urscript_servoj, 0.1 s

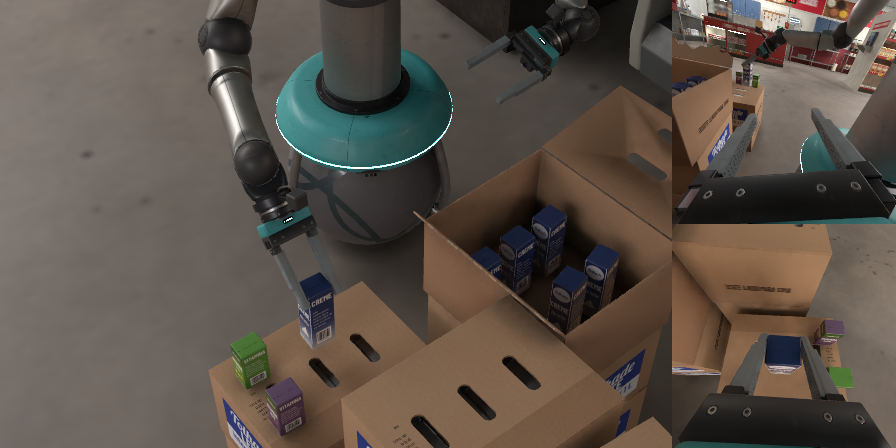R joints 8 30 9 71 46 -42 155, 497 -423 505, 72 -1 -69, -1 -100 0, 46. L joints 3 42 -35 75 -44 72 -104, 274 92 541, 1 -99 -12, -96 -5 29, 80. Torso joints 10. Camera 1498 -984 1843, -60 36 -72, 55 83 -5
servoj([0.1389, 0.5244, 0.1655, 1.2350, 0.8060, -0.7360, 2.6990]) # right
rq_move(109) # right
servoj([0.0588, 0.7341, -0.6176, 1.3087, -0.7733, 1.2536, -1.8130]) # left
rq_move(0) # left
set_torso([0.010])

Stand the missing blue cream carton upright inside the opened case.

servoj([0.1338, 0.4889, 0.2869, 1.4325, 0.7049, -0.9415, 2.7617]) # right
rq_move(130) # right
servoj([0.0580, 0.7353, -0.6172, 1.3110, -0.7731, 1.2525, -1.8121]) # left
